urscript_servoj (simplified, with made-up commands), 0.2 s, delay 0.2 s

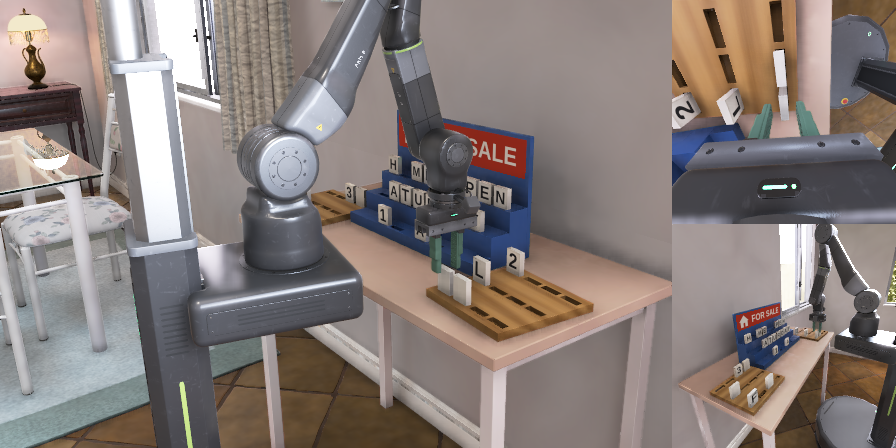R joints -7 43 121 0 16 88, 373 -29 856, 0 0 -100, -99 -15 0, 34. Torso joints 512. Base. Camera -203 -1191 1391, 28 90 -33, 95 -31 -5
servoj([-0.1155, 0.7542, 2.1114, 0.0037, 0.2795, 1.5288])
rq_move(176)
set_torso([0.512])
set_base([0.000, 0.000, 0.0000])

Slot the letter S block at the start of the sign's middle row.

servoj([-0.1154, 0.8067, 2.1081, 0.0043, 0.2304, 1.5281])
rq_move(255)
